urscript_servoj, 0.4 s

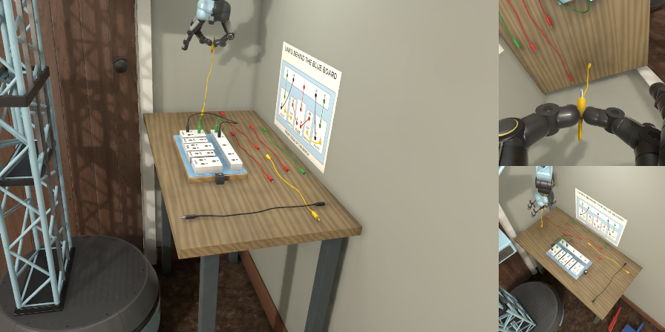R joints 7 48 22 132 -37 -3 -119, 516 193 325, 5 32 -95, -96 28 5, 3, tips 0 -15 159, 30 94 176, 0 11 161, -30 95 176. Torso joints 901. Camera 265 -1342 616, 24 86 -44, 97 -23 8
servoj([0.1273, 0.8342, 0.3883, 2.2991, -0.6415, -0.0603, -2.0799])
rq_move(250)
set_thumb([0.000, -0.015, 0.159])
set_index([0.030, 0.094, 0.176])
set_middle([0.000, 0.011, 0.161])
set_ring([-0.030, 0.095, 0.176])
set_torso([0.901])

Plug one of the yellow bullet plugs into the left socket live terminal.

servoj([0.1954, 1.0540, 0.2407, 2.3517, -0.6931, -0.4975, -2.1581])
rq_move(255)
set_thumb([0.000, 0.001, 0.148])
set_middle([0.000, -0.013, 0.144])
set_ring([-0.030, 0.094, 0.177])
